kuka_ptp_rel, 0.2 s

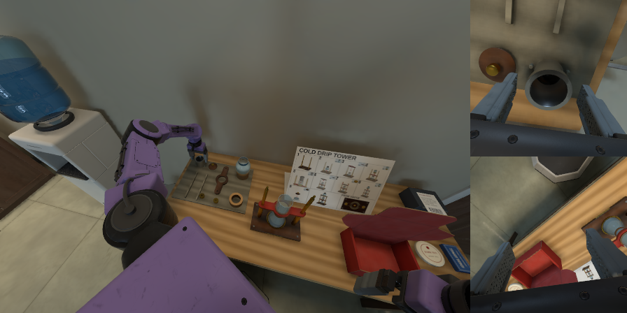R joints 151 57 62 142 -20 -100 105, 281 -159 414, 0 0 -100, 0 100 0, 94. L joints 90 71 44 58 -45 -62 24, 423 646 72, 0 0 -100, -50 87 0, 79. Torso joints 818. Base. Head 43 48. Camera 108 54 793, 49 46 -74, 68 -73 0

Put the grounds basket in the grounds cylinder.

L: PTP_REL {A1 0.12, A2 0.05, A3 -0.02, A4 0.03, A5 -0.03, A6 -0.11, A7 0.05}
L: GRIP(50.7)
